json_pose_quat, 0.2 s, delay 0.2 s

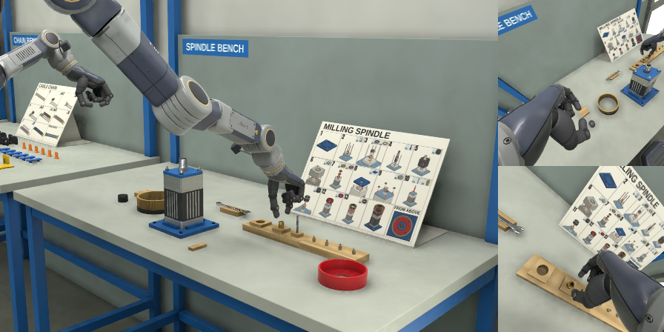R 643 -245 925, -1 0 -100, 100 0 -1, 15, tips 15 25 124, 15 68 125, 6 44 74, -10 41 66, -22 39 59. L 462 352 1152, -8 -33 -94, -97 25 -1, 8, tips 18 -30 106, 18 -64 108, 6 -44 74, -10 -40 66, -21 -39 59. Base. Camera -478 -1222 1382, 70 68 -22, 70 -71 1
{"right": {"position": [0.643, -0.245, 0.925], "rotation": [0.003, -0.706, -0.708, 0.003], "gripper": 0.015, "thumb": [0.015, 0.025, 0.124], "index": [0.015, 0.068, 0.125], "middle": [0.006, 0.044, 0.074], "ring": [-0.010, 0.041, 0.066], "little": [-0.022, 0.039, 0.059]}, "left": {"position": [0.462, 0.352, 1.152], "rotation": [0.133, 0.601, -0.780, 0.107], "gripper": 0.008, "thumb": [0.018, -0.030, 0.106], "index": [0.018, -0.064, 0.108], "middle": [0.006, -0.044, 0.074], "ring": [-0.010, -0.040, 0.066], "little": [-0.021, -0.039, 0.059]}, "base": [0.000, 0.000, 0.000]}

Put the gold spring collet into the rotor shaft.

{"right": {"position": [0.643, -0.243, 0.905], "rotation": [0.002, -0.707, -0.707, 0.000], "little": [-0.021, 0.039, 0.060]}, "left": {"position": [0.463, 0.352, 1.152], "gripper": 0.009, "thumb": [0.018, -0.031, 0.107], "index": [0.017, -0.064, 0.108], "ring": [-0.010, -0.040, 0.065]}}
